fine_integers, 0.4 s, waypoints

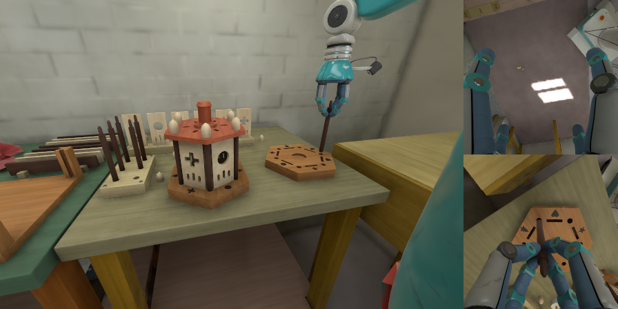R 309 -625 153, -5 3 -100, 31 95 1, 6, tips 0 -10 122, 13 0 123, 0 9 123, -7 0 122. L 421 419 339, 0 1 -100, 0 -100 -1, 126, tips 0 73 123, 73 0 123, 0 -73 123, -73 0 123. Base. Head -45 24. Camera 141 -75 257, 64 -65 -42, -71 -70 -1
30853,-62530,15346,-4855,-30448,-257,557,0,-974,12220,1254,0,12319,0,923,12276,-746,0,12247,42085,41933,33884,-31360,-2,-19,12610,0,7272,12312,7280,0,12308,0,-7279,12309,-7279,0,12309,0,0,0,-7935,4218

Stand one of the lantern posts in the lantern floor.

30865,-62571,13538,-4852,-30470,-231,0,0,210,11585,-841,0,11023,0,-972,11144,460,0,11544,42064,41928,33898,-31352,-2,-25,12610,0,7273,12311,7281,0,12308,0,-7279,12308,-7280,0,12308,4,0,-3,-7922,4215
